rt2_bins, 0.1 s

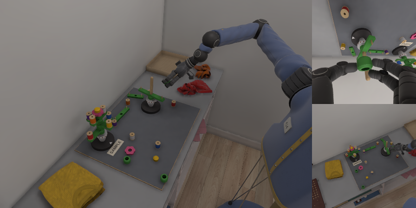R 697 -453 225, 68 5 -74, 10 98 17, 28, tips 0 -26 158, 15 27 161, -15 22 159. Base. Camera 594 651 987, 10 -75 -65, -98 -17 4

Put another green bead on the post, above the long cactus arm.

0 140 129 141 128 128 132 232 128 128 128 128 128 128 128 128 128 128 128 128
